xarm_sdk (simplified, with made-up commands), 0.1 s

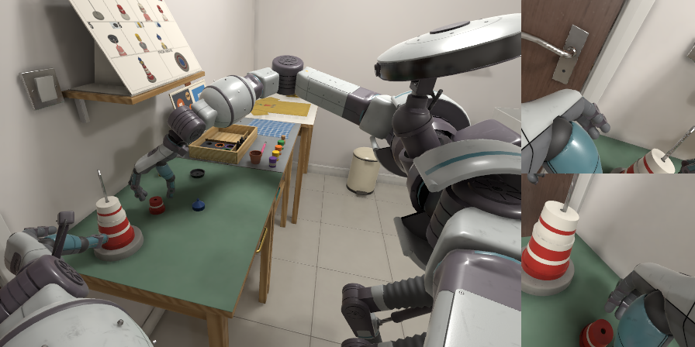R 836 -19 863, 0 -1 -100, 94 34 0, 62, tips 21 17 153, 29 99 155, 6 99 155. L 829 281 946, 16 -85 -50, -98 -18 -2, 92, tips 21 -2 153, 30 -114 155, 6 -114 154. Base. Camera 358 620 1359, 19 -85 -49, -97 -23 3
right.set_servo_cartesian([836.5, -18.9, 862.5, -179.8, 0.3, 109.6])
right.set_gripper_position(440)
right.move_thumb(21.5, 17.1, 153.4)
right.move_index(29.4, 99.3, 154.8)
right.move_middle(5.7, 99.0, 154.8)
left.set_servo_cartesian([829.4, 281.0, 945.9, -178.0, -59.9, -81.4])
left.set_gripper_position(655)
left.move_thumb(21.4, -1.8, 153.0)
left.move_index(30.2, -113.5, 154.9)
left.move_middle(5.6, -114.1, 154.4)
base.move(0.0, 0.0, 0.0)

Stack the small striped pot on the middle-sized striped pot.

right.set_servo_cartesian([836.3, -16.9, 855.5, -179.4, 0.1, 109.6])
right.set_gripper_position(419)
right.move_thumb(21.5, 20.1, 153.4)
right.move_index(29.4, 96.3, 154.8)
right.move_middle(5.7, 96.0, 154.8)
left.set_servo_cartesian([829.5, 281.0, 945.6, -178.0, -59.9, -81.4])
left.set_gripper_position(651)
left.move_thumb(21.5, -2.7, 153.0)
left.move_index(30.1, -112.8, 154.9)
left.move_middle(5.6, -114.2, 154.4)
